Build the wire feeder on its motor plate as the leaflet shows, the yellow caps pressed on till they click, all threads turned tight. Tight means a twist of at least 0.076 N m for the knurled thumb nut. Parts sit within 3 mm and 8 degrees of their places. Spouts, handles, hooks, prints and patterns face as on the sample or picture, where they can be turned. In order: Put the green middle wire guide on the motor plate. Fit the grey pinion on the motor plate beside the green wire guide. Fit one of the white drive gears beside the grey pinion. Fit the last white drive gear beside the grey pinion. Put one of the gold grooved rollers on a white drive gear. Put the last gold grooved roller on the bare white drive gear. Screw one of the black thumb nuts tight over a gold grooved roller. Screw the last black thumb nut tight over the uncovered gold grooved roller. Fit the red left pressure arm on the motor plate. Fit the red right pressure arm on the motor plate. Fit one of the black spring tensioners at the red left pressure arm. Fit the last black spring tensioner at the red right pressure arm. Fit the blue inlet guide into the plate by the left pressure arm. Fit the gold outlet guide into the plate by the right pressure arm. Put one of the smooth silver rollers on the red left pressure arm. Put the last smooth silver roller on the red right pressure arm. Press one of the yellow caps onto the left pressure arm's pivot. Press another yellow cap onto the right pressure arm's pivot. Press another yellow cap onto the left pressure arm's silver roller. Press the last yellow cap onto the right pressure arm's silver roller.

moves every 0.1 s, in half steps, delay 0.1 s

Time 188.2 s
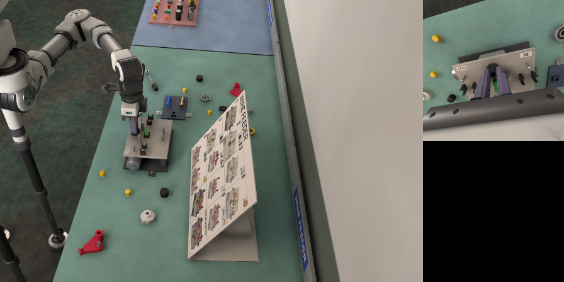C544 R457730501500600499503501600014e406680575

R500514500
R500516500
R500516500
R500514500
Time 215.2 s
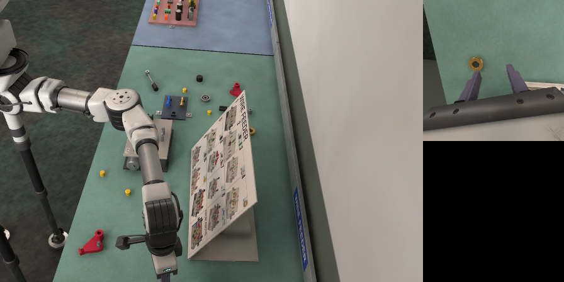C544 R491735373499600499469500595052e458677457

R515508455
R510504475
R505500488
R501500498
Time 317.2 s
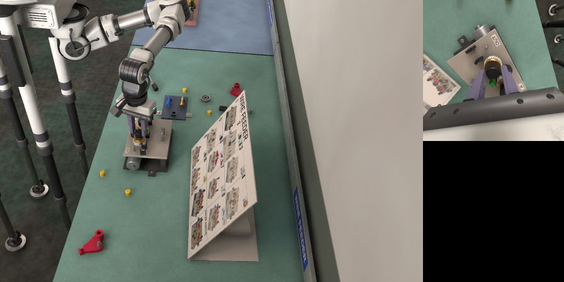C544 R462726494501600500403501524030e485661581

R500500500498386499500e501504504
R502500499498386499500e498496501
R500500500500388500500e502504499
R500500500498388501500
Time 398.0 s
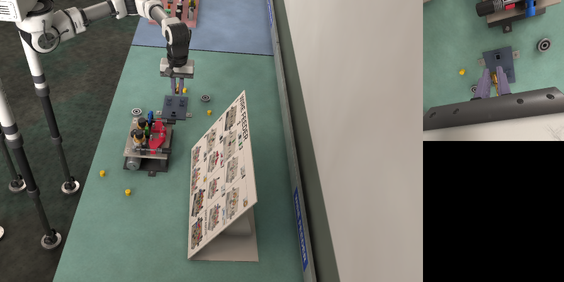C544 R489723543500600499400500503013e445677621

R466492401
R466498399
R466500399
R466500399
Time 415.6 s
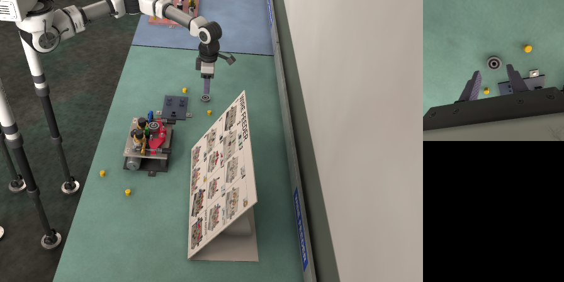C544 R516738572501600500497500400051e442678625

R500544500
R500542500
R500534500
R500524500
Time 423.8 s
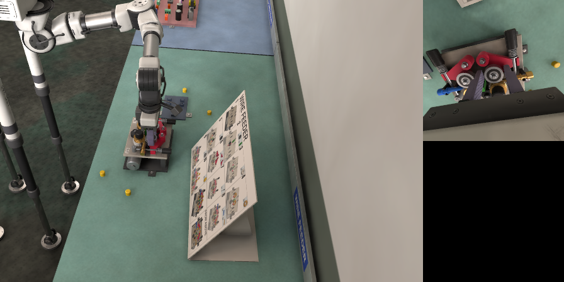C544 R472732494500600500497500400041e458670583

R500488500
R500474500
R498458499
R488454493
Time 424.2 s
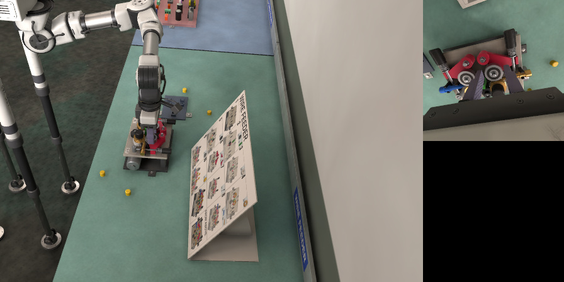C544 R472729494501600500497500400041e458669583

R470464481
R450480468500502500490
R427490454
R412496444
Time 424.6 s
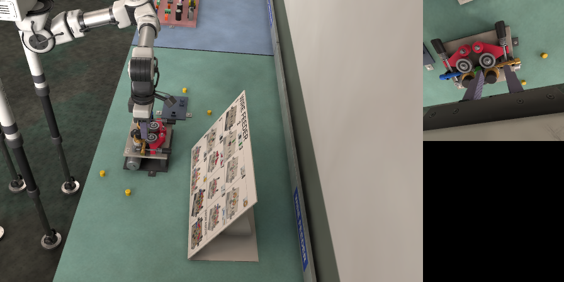C544 R466722490501600500497500400041e457664580

R407500441
R410510444
R420526450
R434540458
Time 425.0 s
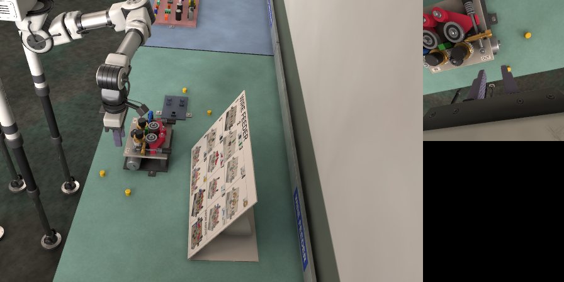C544 R445723477501600500496500400031e456662565

R450556468498500501500
R465560479
R480548487
R490528494
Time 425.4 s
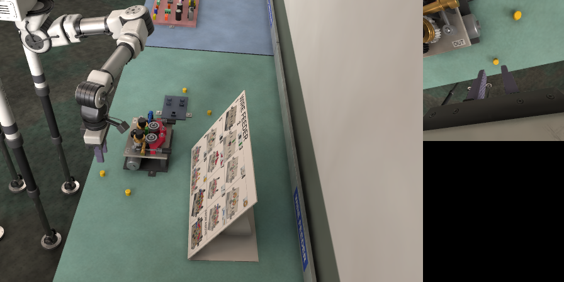C544 R436733471501600500496500400031e456666559

hold
R500502500
hold
hold
R502512499
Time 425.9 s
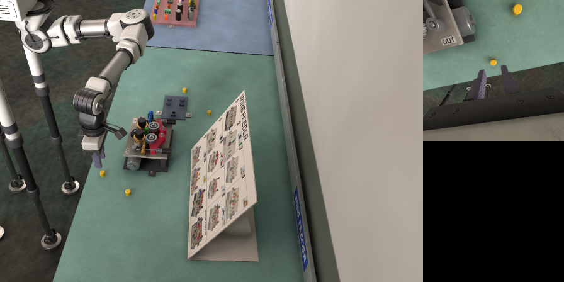C544 R435736470501600499496499400031e457668557

R502524501
R501538502e506528498
R500544500e505528496
R500544500
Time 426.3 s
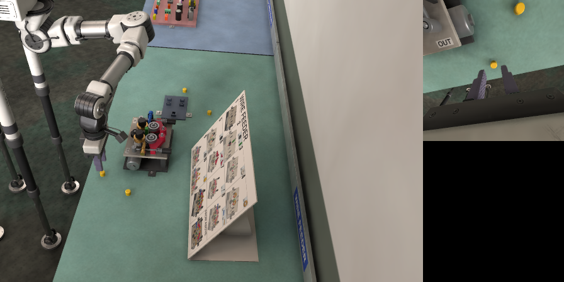C544 R435741471501600499496499400031e457670557

R502538499
R500528500
R500518500
R500508500
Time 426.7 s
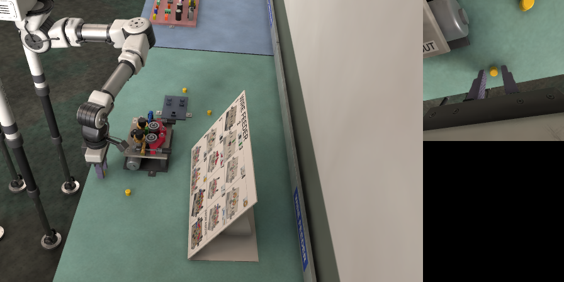C544 R435749470501600499496499400031e458675556

hold
R500500500
hold
R500500500500500500469
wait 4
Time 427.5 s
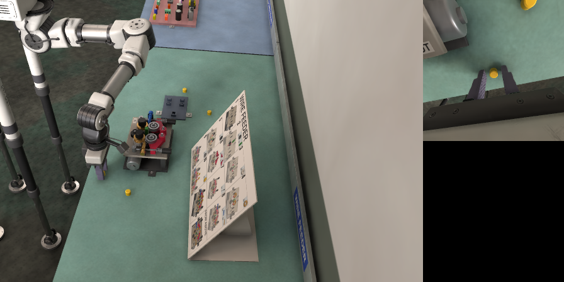C544 R435750470501600499496499400024e458675556

hold
hold
hold
R500490500
R500478500
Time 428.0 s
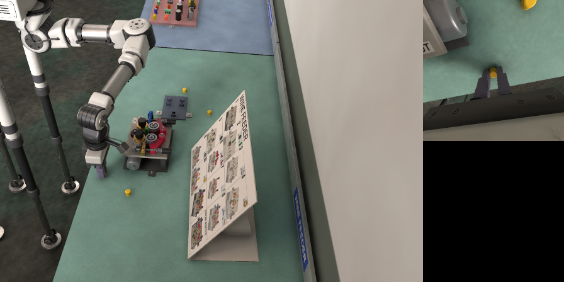C544 R435749470501600499496499400015e458675556

R502456501
R505438505
R511420509
R519412516
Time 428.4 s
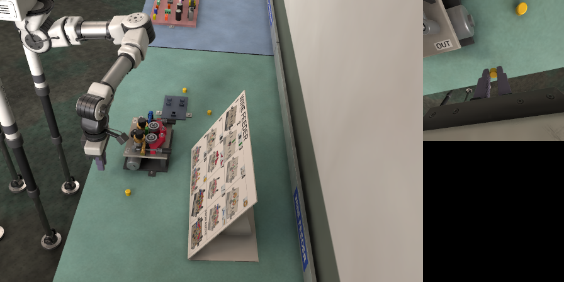C544 R436740471501600499496499400015e457671558

R529418523
R540432531
R555454541
R568472552
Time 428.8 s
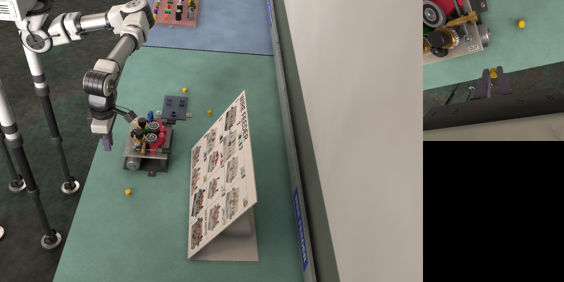C544 R445722478501600499496499400015e456662567

R576486558
R579494561e502512560
R582498562
R582500562
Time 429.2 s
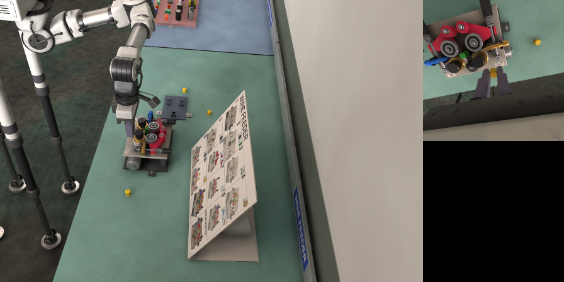C544 R459720489501600499496499400015e457663578

R579498561
R574500556
R562510545
R547520535
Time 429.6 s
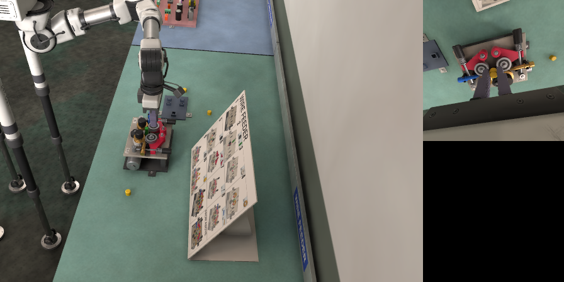C544 R475720501500600499496499400015e456665589

R526524520
R510522508
R502512501
R500504500
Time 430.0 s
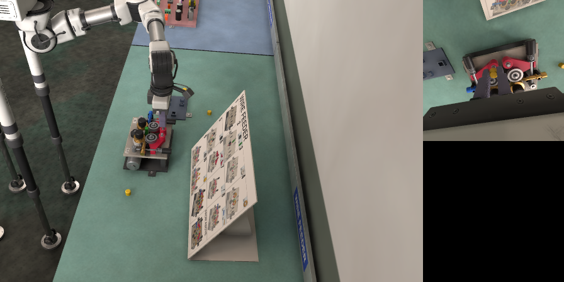C544 R480725505501600499496499400015e456667592

hold
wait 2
R500500500502498501500
R502502499
R502504499
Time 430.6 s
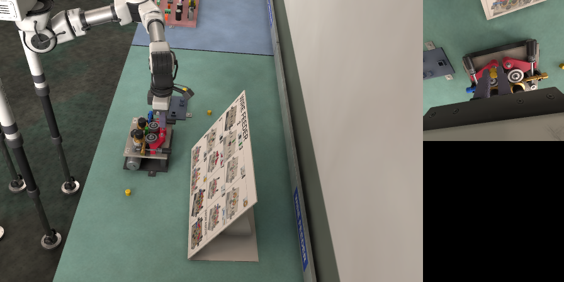C544 R481725505500600500497500400015e456667591

R500506500
R498508501
R500510500
R500510500
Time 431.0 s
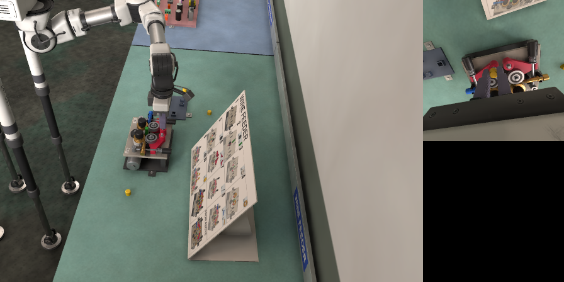C544 R480727505500600500497500400015e456668591

R499510498
R500514500
R500512500
R500512500
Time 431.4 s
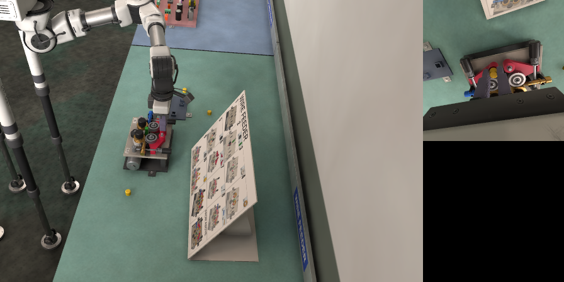C544 R480729505500600500497500400015e456669591

R500514500
R500518500
R500524500
R500528500
R500534500
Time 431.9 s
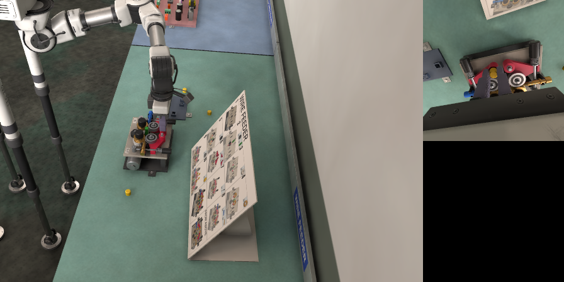C544 R480729505501600500497500400015e456669591

R500538500
R502504499500500500500
R502504499501500502500
hold
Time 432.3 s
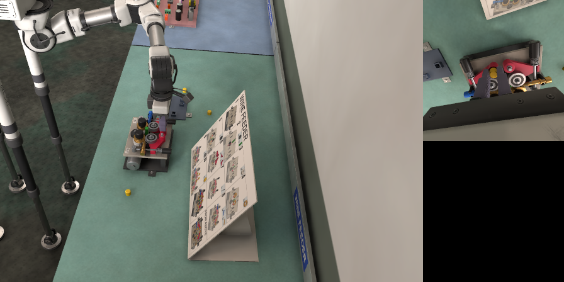C544 R480729505501600500497500400015e456669591

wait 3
R500502500
R500500500
R500498500
hold
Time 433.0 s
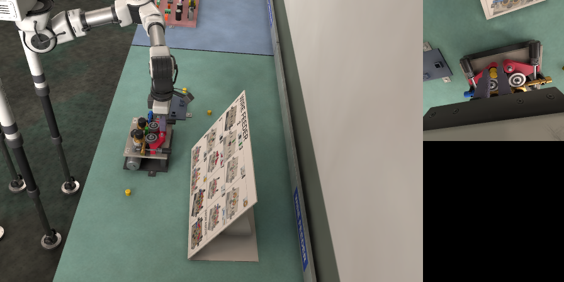C544 R480729505500600500497500400015e456669592

hold
R500498500500502500510
R500498500500502500506
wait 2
R500494500
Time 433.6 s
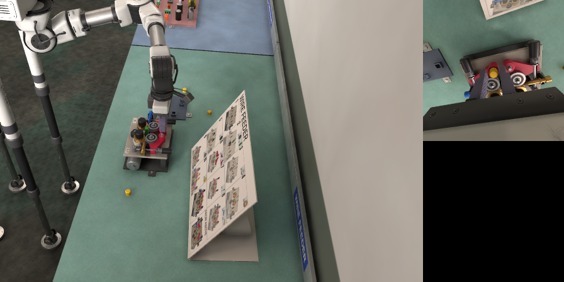C544 R480729505500600500496500400025e456669592

R500484500
R502474506
R504468515
R508472537
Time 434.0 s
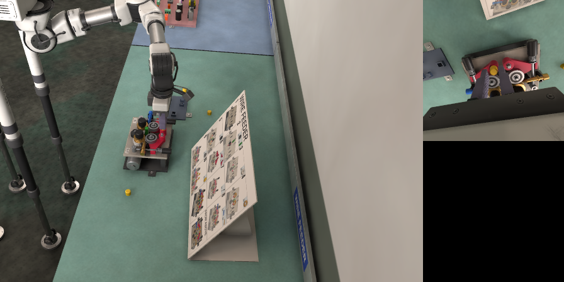C544 R480726505500600500496500400021e456667592

R512480565
R516490587501500502510
R518498601
R519504607
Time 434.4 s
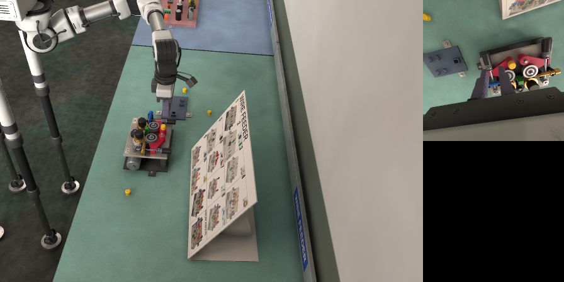C544 R483721518500600500496500400021e452665602

R520508609
R519514607
R521522604
R521528604e460522565
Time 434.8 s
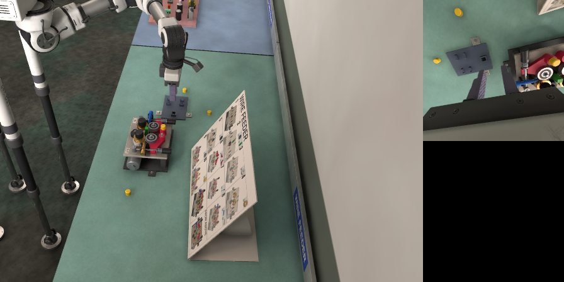C544 R487723543500600500496500400031e442667623

R519532605e459526561
R519534605e458526557
R518534603e458522551
R518532597e460520544
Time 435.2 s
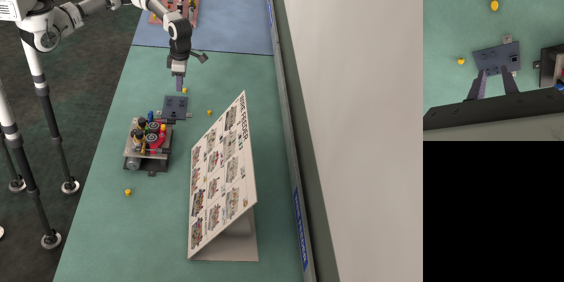C544 R491729562500600500496500400031e435672633

R516528587e468520534
R512522567
R508514545
R504506524
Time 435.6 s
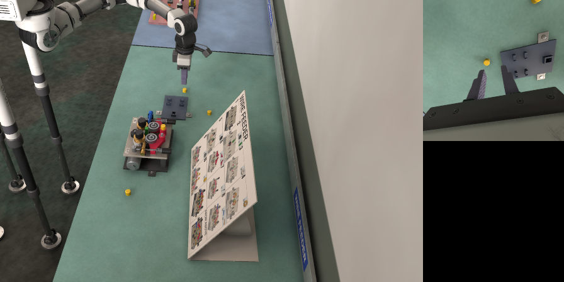C544 R494735581500600500496500400031e428676641

R502502508
hold
hold
R500512500
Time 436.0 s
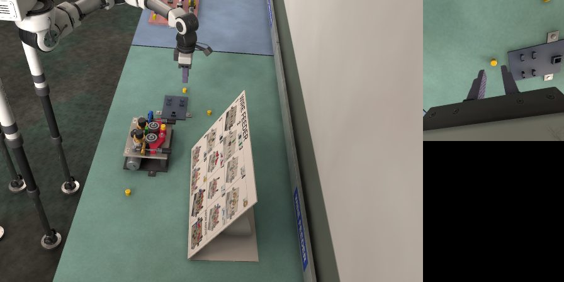C544 R495736584500600500496500400031e426676642

R498526501
R498540501
R498546501
R500544500
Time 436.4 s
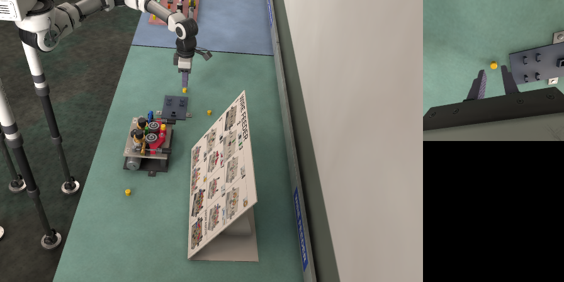C544 R495742584500600500496500400031e427679642

R500538500
R500528500
R500518500
R500510500
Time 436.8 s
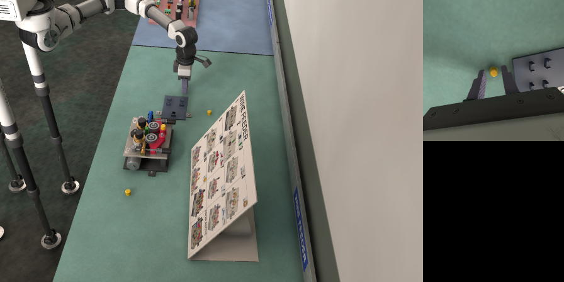C544 R495749584500600500496500400031e427683642

hold
hold
hold
R500500500502500499469
hold
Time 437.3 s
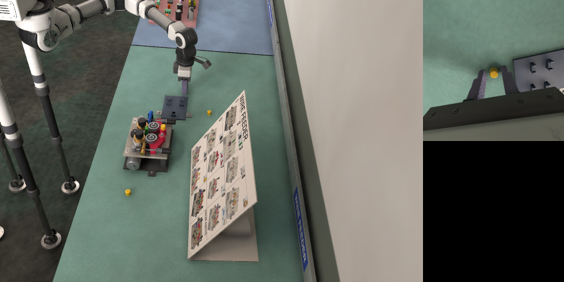C544 R495750584500600500496500400031e427683642

hold
hold
hold
hold
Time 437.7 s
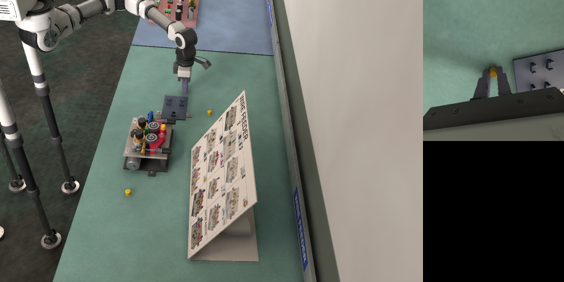C544 R495750584500600501496501400014e427683642

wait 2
R499488498
R499474496
R498454486500506500500
R496442470500512500500
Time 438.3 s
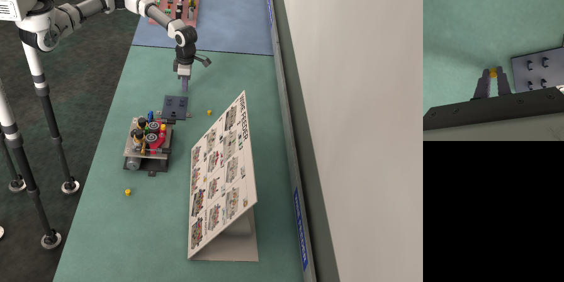C544 R494746583500600501496501400014e427682642

R491436446500522500500
R487440423500532500500
R483450407501536502500
R482460399501536502500
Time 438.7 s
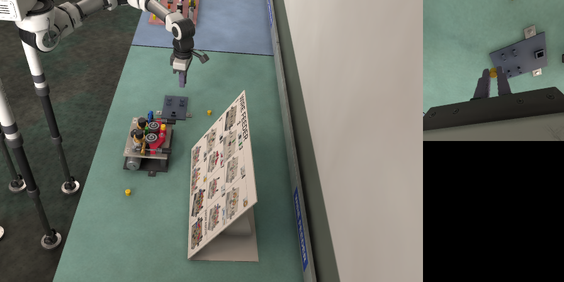C544 R492733570501600501478501403014e431675638

R482464397498536501500
R484464397498536501500
R483466395500536500500
R483470393500536500500
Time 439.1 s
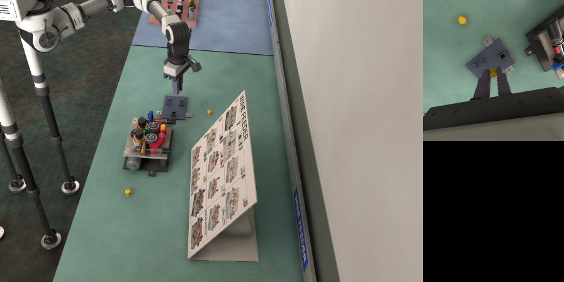C544 R488725546500600501450501413014e443670623

R481476393500536500500e544496426
R481482393498536501500
R482490391498536501500
R482496391500536500500
